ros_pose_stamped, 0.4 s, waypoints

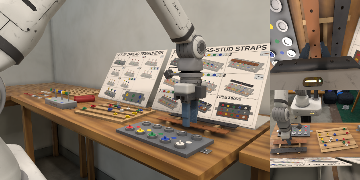R 604 -21 25, 0 -1 -100, 100 10 0, 33. Camera 65 -409 212, 63 77 -13, 77 -64 -2
pose: {position: {x: 0.6037, y: -0.0205, z: 0.0250}, orientation: {x: 0.671, y: 0.742, z: -0.001, w: 0.002}}
gripper: {position: 0.0334}

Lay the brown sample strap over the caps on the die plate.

pose: {position: {x: 0.5936, y: -0.0201, z: 0.0569}, orientation: {x: 0.671, y: 0.742, z: -0.001, w: 0.003}}
gripper: {position: 0.0275}
